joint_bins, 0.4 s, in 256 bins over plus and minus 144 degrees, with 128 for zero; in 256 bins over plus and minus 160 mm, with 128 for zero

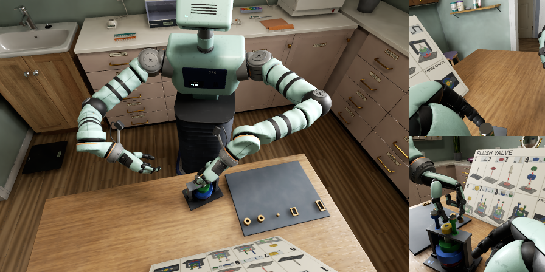R joints 64 56 -25 89 136 -85 39, 556 -141 161, -45 59 -67, 80 60 0, 21, tips 13 16 105, 13 63 105, 5 36 62. L joints 99 57 -76 97 100 -43 67, 591 7 145, -18 -53 -83, -94 35 -2, 9, tips 14 -25 105, 13 -55 105, 6 -38 52. Torso joints 150. Base. Camera 939 42 772, -64 -3 -77, -6 100 1

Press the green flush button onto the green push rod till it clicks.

128 128 128 128 128 128 128 67 128 128 128 128 128 128 128 128 128 128 128 128 128 128 128 128 51 128 130 128 128 128 129 128 128 133 128 128 128 128
